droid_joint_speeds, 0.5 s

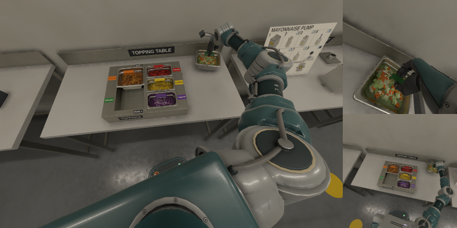R joints 68 53 -72 46 61 -46 33, 683 -538 97, 3 -1 -100, 85 -52 4, 13, tips 15 33 124, 23 61 125, 6 61 125, -10 40 63, -21 39 57. Torso joints 700. Base. Camera 112 -29 618, 41 -16 -90, -37 -93 0

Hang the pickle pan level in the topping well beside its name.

[0.06, 0.04, 0.02, 0.08, -0.02, -0.09, 0.01, 1.00, 0.000, 0.000, 0.000, 0.001, -0.001, -0.002, 0.000, 0.000, 0.000, 0.000, 0.000, -0.008, 0.000, 0.002, -0.006, 0.000, 0.000, 0.000, 0.000]
